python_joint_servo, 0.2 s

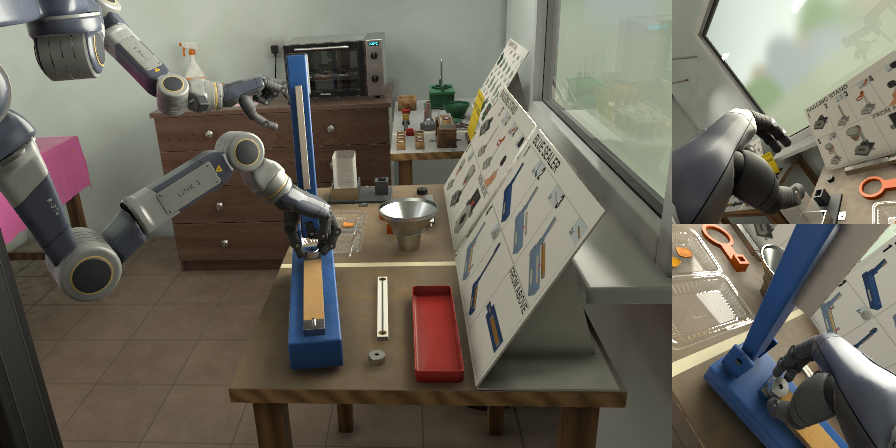R joints -44 24 13 86 -14 -74 14, 494 53 84, -1 0 -100, 96 28 -1, 26, tips 15 27 125, 25 67 127, 7 70 125, -10 40 62, -21 39 56. L joints 93 99 -130 129 -37 -56 129, 451 379 273, 68 18 -71, -68 -18 -71, 48, tips 15 -15 124, 24 -78 125, 6 -79 125, -10 -40 66, -21 -39 59. Torso joints 635. Base. Camera 511 -1008 554, 3 93 -37, 100 -6 -7
right.servo_j([-0.775, 0.421, 0.226, 1.501, -0.250, -1.291, 0.245])
right.gripper.move(0.026)
right.move_thumb(0.015, 0.027, 0.125)
right.move_index(0.025, 0.067, 0.127)
right.move_middle(0.007, 0.070, 0.125)
right.move_ring(-0.010, 0.040, 0.062)
right.move_little(-0.021, 0.039, 0.056)
left.servo_j([1.628, 1.720, -2.276, 2.243, -0.651, -0.985, 2.250])
left.gripper.move(0.048)
left.move_thumb(0.015, -0.015, 0.124)
left.move_index(0.024, -0.078, 0.125)
left.move_middle(0.006, -0.079, 0.125)
left.move_ring(-0.010, -0.040, 0.066)
left.move_little(-0.021, -0.039, 0.059)
torso.move(0.635)
base.move(0.000, 0.000, 0.000)

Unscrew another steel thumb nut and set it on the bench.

right.servo_j([-0.905, 0.498, 0.258, 1.393, -0.583, -1.417, 0.776])
right.gripper.move(0.013)
right.move_thumb(0.015, 0.034, 0.124)
right.move_index(0.024, 0.057, 0.126)
right.move_middle(0.007, 0.065, 0.125)
right.move_ring(-0.010, 0.040, 0.066)
right.move_little(-0.021, 0.039, 0.059)
left.servo_j([1.626, 1.720, -2.276, 2.242, -0.649, -0.985, 2.249])
left.move_ring(-0.010, -0.041, 0.066)
